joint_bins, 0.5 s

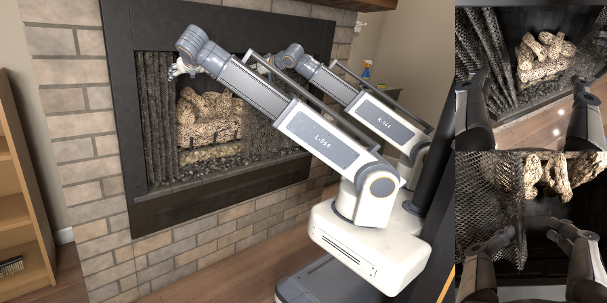R joints -37 121 134 -41 -62 -53, 659 120 1006, 94 0 -33, 0 100 0, 51, tips 0 -35 146, 12 33 146, -12 34 146. L joints 49 123 158 62 -90 36, 571 446 1015, 83 -39 -40, -42 -91 1, 126, tips 0 75 145, 12 -74 147, -12 -74 147. Torso joints 294. Camera -259 843 1104, 77 -52 -37, -55 -84 3

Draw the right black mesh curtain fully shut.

117 124 144 117 124 139 80 128 128 128 128 128 128 128 128 128 128 128 128 128 128 128 255 128 128 128 128 128 128 128 128 128 128
